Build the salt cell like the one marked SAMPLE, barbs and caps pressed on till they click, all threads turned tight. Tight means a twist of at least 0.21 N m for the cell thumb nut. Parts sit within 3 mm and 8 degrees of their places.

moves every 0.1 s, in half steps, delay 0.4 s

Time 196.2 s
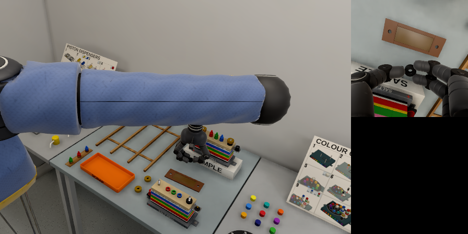C534 R528718483500600501402500522014t500480658i515517660m485516660e550582392

R435458416498418501500e508472448
R433462416498424501500e505472450
R431468417499430502500
R438484423498450499500
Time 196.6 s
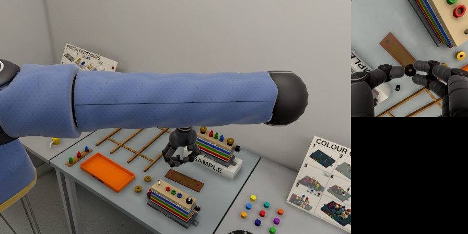C534 R515707466501600501406501467014t500480658i515517660m485516660e552573380

R451492437498470499500
R467512460498484501500
R484524483
R495522497
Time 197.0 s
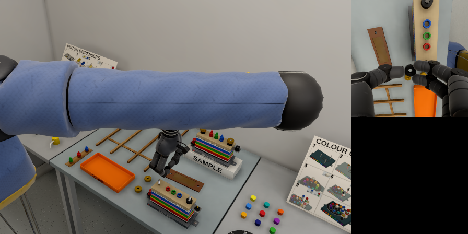C534 R501700449500600501436501423014t500480658i515517660m485516660e553568369

R496512499
R496502499e501500496
Re500498494
hold
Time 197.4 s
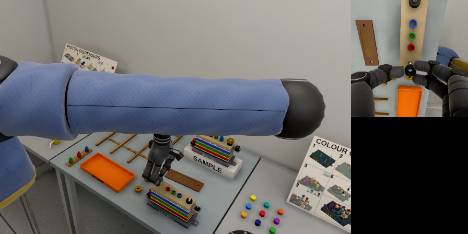C534 R495703442500600500445500417014t500480658i515517660m485516660e553570365

hold
hold
hold
hold
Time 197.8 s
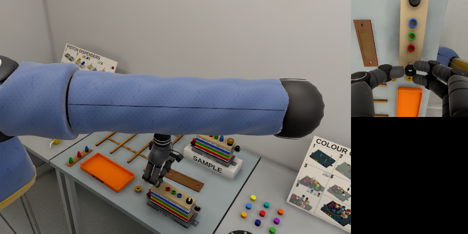C534 R495704442500600500444500417014t500480658i515517660m485516660e553571366

R498498501
hold
hold
hold
R496498499
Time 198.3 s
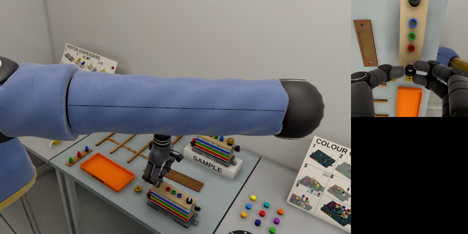C534 R496704442500600500444500417014t500480658i515517660m485516660e553571366

R496500499
R496502499
R496502499
R496504499
R496504499
R498504499
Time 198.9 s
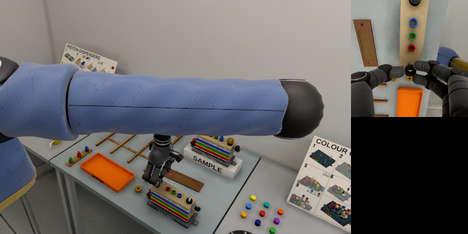C534 R495705442500600500444500417014t500480658i515517660m485516660e553571366

R498504499
hold
hold
hold
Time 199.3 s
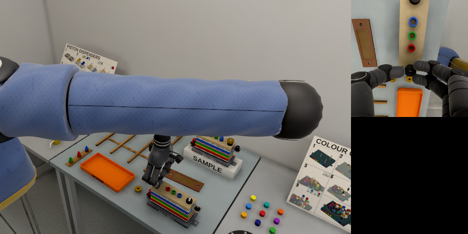C534 R495706442500600500444500417014t500480658i515517660m485516660e553572366

R496504499
R496510499
R498514499
R498514501
R498514501
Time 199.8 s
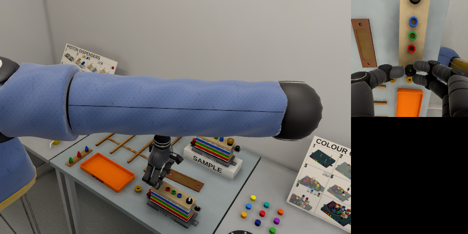C534 R495707442500600500444500417014t500480658i515517660m485516660e553572367

R496512499
R496506499
Ri500500501
Ri500500501m500499500
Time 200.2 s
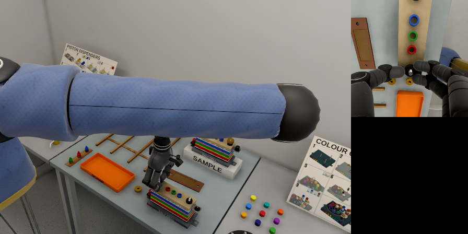C534 R495710442500600500444500417014t500480658i515517660m485516660e553574367

Rt500499500i500501500m500501500
Rt500497500i500502499m500502500
Rt500496500i500504499m500504500
Rt500495500i500505500m500506500
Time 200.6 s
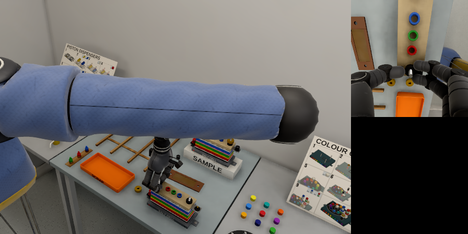C534 R495712442500600500444500417014t500480658i515517660m485516660e553575368

Rt500498500i500505500
hold
hold
Rm500501500
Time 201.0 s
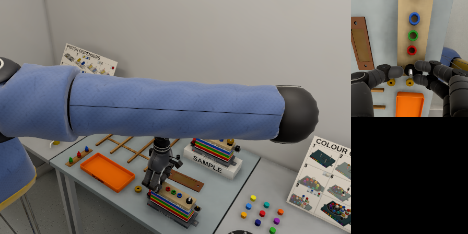C534 R495712442500600500444500417020t500476658i515520660m485519660e553575368

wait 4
R496486499e502490492
R496474499e503484488
R498462499e502480486
R496460499e502482486
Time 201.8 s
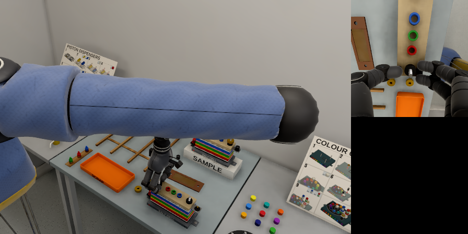C534 R495712442500600500444500417026t500475658i515524660m485524660e553575368

R498464499
R498472499
R496484499
hold
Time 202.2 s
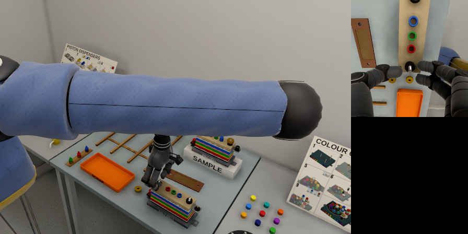C534 R495707442500600500444500417026t500475658i515524660m485524660e553572367

hold
hold
Rt500497503i500503503m500503502
Rt500484513i500516513m500517512
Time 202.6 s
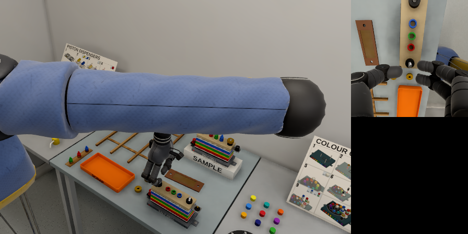C534 R495702442500600500444500417026t500475658i515524660m485524660e553570365

Rt500463520i500541520m500541520
Rt500447516i500551516m500551516
Rt500451505i500544506m500544506
hold
Rt500486497i500515497m500515497
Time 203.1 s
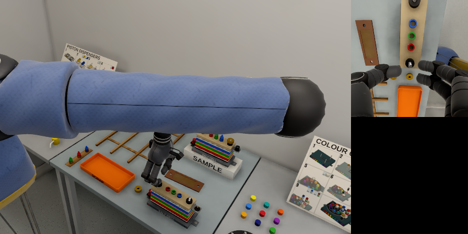C534 R495702442500600500444500417035t500470663i515528665m485528665e553569366

hold
hold
R496486501t500508500i500492500m500492500
R495476505t500512500i500488500m500488500
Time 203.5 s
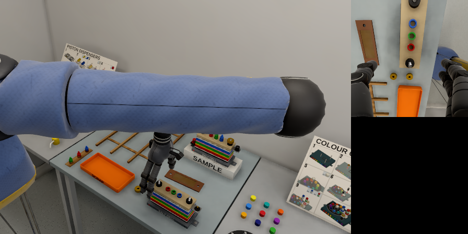C534 R495702442500600500444500417147t500413678i515582680m485583680e553569366

R494472509500498500500t500511499i500489499m500489499
R493474512500496500500t500509499i500490499m500490499
R490476516500492500500t500507500i500489500m500489500
R489478518500490500500t500506500i500488500m500488500
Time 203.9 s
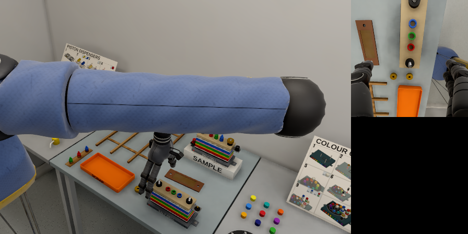C534 R495701442500600500444500417152t500410677i515588679m485588679e553569365

R489478520500488500500t500506500i500488500m500488500
R489480520500486500500t500507500i500488500m500489500
R487482519500484500500t500508500i500488500m500488500e496484522
R486486521500484500500t500508500i500488500m500488500e495486526
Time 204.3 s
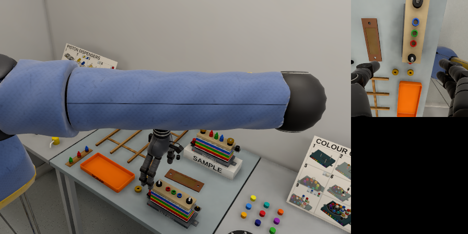C534 R494696444500600500447500415125t500424677i515572678m485572678e553567367

R486486523500484500500t500509500i500488500m500488500e495492526
R486488523500484500500t500509500i500488500m500488500
R486492523500484500500t500510500i500488500m500488500
R486498523500484500500t500510500i500488500m500488500
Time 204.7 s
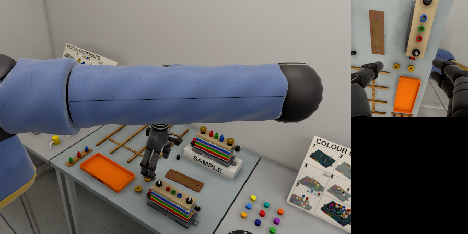C534 R492692449499600500456500410103t500432677i515557678m485558678e553564372

R487498524500482500500t500509500i500489500m500489500
R486502523500482500500t500511500i500495500m500495500
R486504523500482500500t500512500i500496500m500496500
R486508523501482498500t500512500
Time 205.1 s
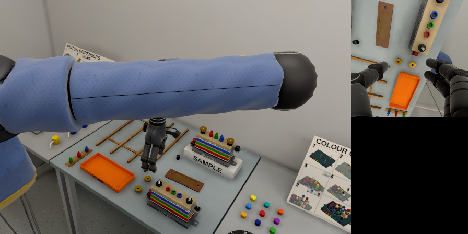C534 R490691454499600500467499406077t500443677i515543678m485543678e552562379

R488510522501482498500t500501500i500498500m500497500
R489514520500482500500t500501499i500498499m500497499
R490516516500482500500t500502499i500499500m500499500
R490518514500482500500t500505499i500499500m500499500
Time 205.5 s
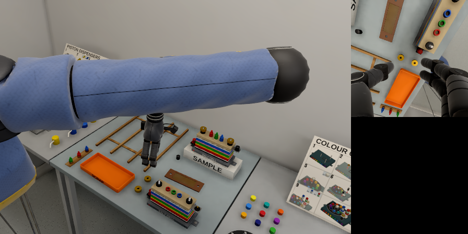C534 R488692459499600499480499402055t500456677i515534678m485534678e551562386

R490520514500482500500
R491522512500482500500i500499500
R493522511500482500500t500500501i500501500e495508517
R494522509500482500500t500501500i500499500
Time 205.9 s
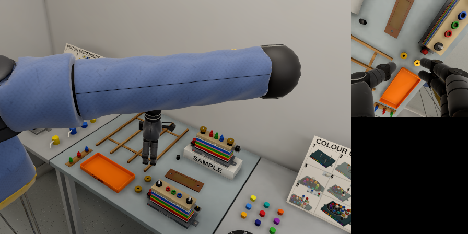C534 R486695463500600499493499400048t500461676i515531678m485531678e550564392

R492522508500482500500t500502500i500501500m500501500
R492524506500482500500t500502500
R494524507501484498500
R497524505502484499500
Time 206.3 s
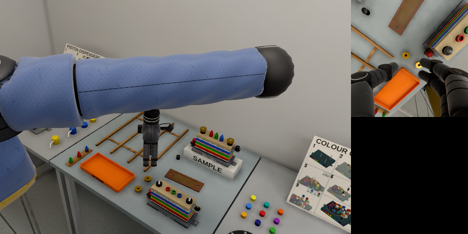C534 R485700466500600498507498400044t500464676i515531678m485531678e548566397

R495524505502484501500
R495524503500486500500
R495524503500486500500
R495524503500486500500
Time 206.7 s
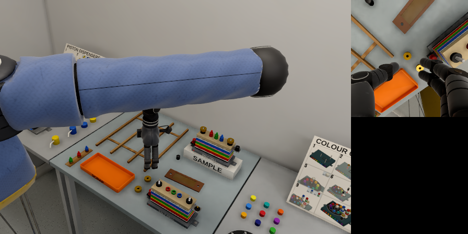C534 R484706468500600498520498402043t500466676i515532678m485532678e547569401

R496524501500488500500
R496524501501490498500
R496524501501494498500
R498524501
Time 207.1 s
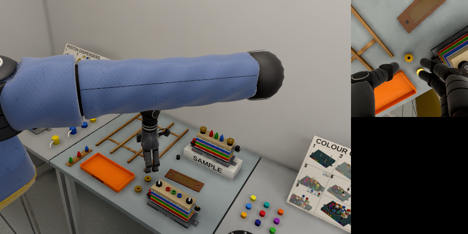C534 R484712469500600498531498405043t500466676i515532678m485532678e547572403

R498524501e499512504
R496522499
R496512499
hold
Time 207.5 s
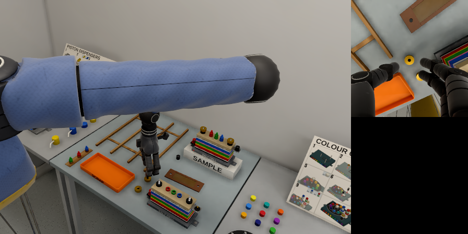C534 R483717469501600498538498408043t500466676i515532678m485532678e546576405

hold
hold
hold
R498508501
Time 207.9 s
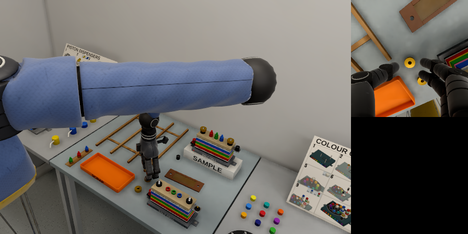C534 R483722469501600498538497408043t500466676i515532678m485532678e545578407

R498520501
R496530501
R496530499
R496526499
R498516499
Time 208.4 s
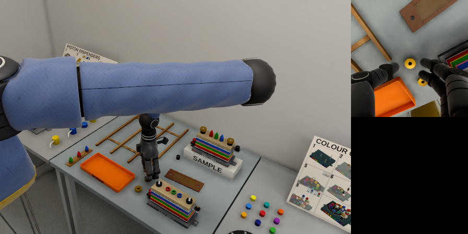C534 R483724470501600498538498407043t500466676i515532678m485532678e545579407

R496508499
hold
hold
Rt500504500i500496500m500496500
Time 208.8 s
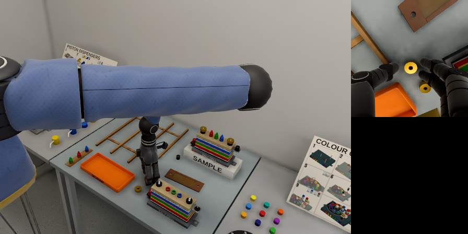C534 R483730470501600498538497407043t500466676i515532678m485532678e545583408

Rt500505500i500495500m500495500
Rt500505500
Rt500501500i500499500m500499500
Rt500505499i500497499m500496499
Rt500502500i500499500m500499500
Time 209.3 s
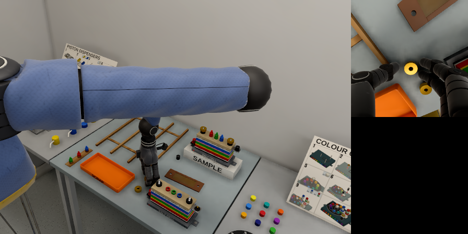C534 R483731470501600498538498407039t500468676i515530678m485530678e544584408

Rt500506498i500496499m500496499
Rt500499501i500499501m500500501
Rt500502500i500499500m500498500
Rt500501501i500498501
Rt500504500i500495500m500495500
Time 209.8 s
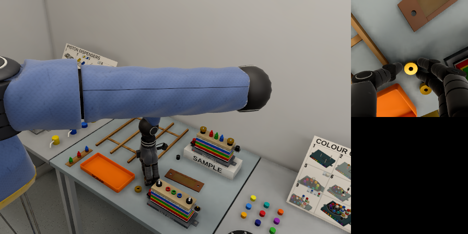C534 R483731470501600498538498407027t500475675i515525677m485525677e544584408

Rt500504500
Rt500504500i500495500m500496500
Rt500499500i500495500m500501500
Rt500502499i500498499m500498499
Rt500507497i500496498m500494498
Rt500509497i500496498m500493498
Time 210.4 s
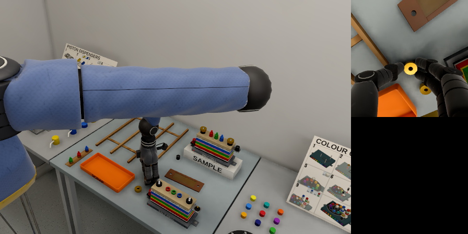C534 R483731470501600498538498407022t500477676i515521678m485522678e544584408

hold
R498496499
R498488499i500495498
R498480499
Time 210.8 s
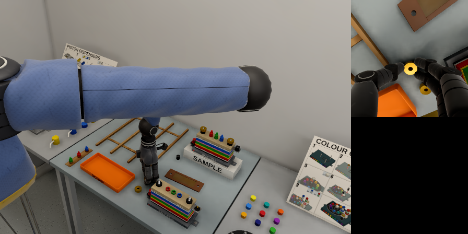C534 R483731470501600498538498407020t500478676i515520678m485521678e544584408

R496470499
R496464499
R498464499500500500500
R498470499t500509497i500494498m500492498
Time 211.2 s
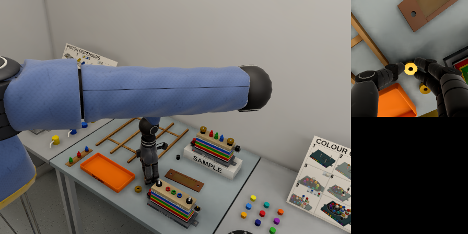C534 R483730470501600498538498408019t500479676i515519678m485521678e545584408

R498484499t500510497i500493498
Rm500491497
hold
hold
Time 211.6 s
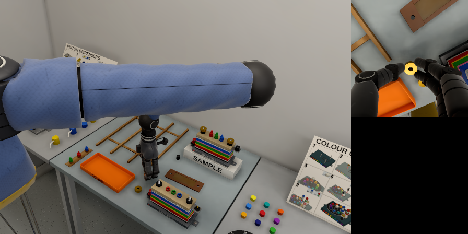C534 R483723470501600498538498408019t500479676i515519677m485521678e545580407

R499476496e504480493
R505454491500494500500
R516434479500472500500
R526424464498446499500
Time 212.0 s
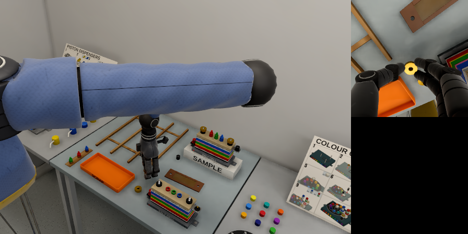C534 R483722470501600498538498408018t500479676i515519678m485521678e546579406

R538428450498428499500
R544438445498418499500e516448424
R550448439497416497500e516454415
R553454433497420497500e516462403
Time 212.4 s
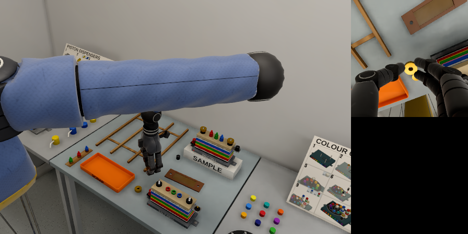C534 R486712467501600498551498414018t500479676i515519678m485521678e547573402

R562458423498444499500e514474377
R570462415498472499500
R576468409498490499500
R574478408
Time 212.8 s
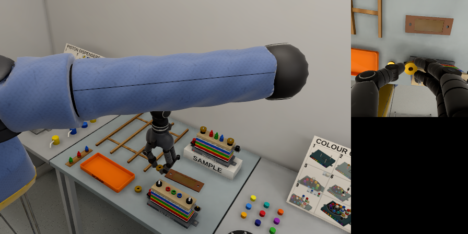C534 R496700454503600499590496457018t500479676i515519678m485521678e551561386

R565492418e492538361
R558506431499500498500
R539520455
R515526481
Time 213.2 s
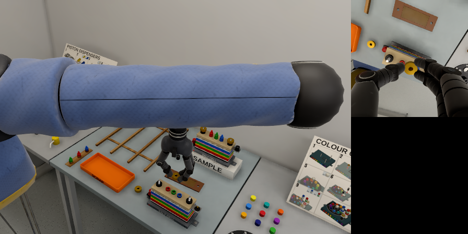C534 R512693436503600499597497476018t500479676i515519678m485521678e553558357

R501524496
R498514501
hold
hold
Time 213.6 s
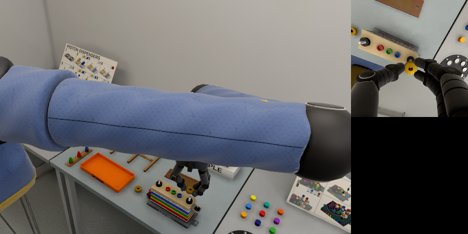C534 R522696423503600499597496476018t500479676i515519678m485521678e551564334

R497496497
hold
hold
R498498501
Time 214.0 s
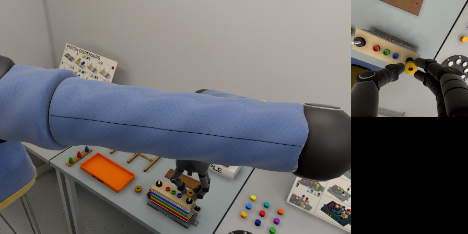C534 R523699423504600498597496476018t500479676i515519678m485521678e551566334

R497500503
R496502501
R496502501
R496502499
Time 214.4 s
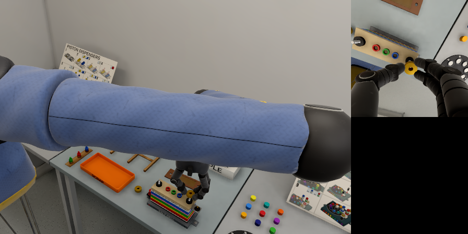C534 R523699423504600498597496476018t500479676i515519678m485521678e551566334

R498504499e499514496
R498504499e499518489
R496502499e500518494
R496500499e499510496
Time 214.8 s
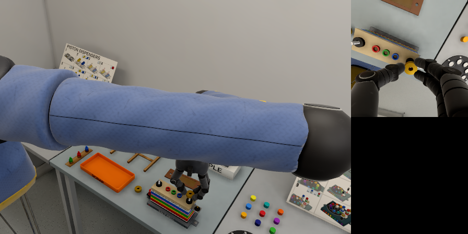C534 R523700423504600498597496476018t500479676i515519678m485521678e551566335

Re499506496
hold
hold
hold
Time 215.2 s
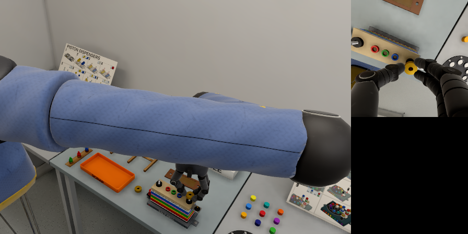C534 R523701423504600498597496476018t500479676i515519678m485521678e551569334

hold
hold
hold
R497496497
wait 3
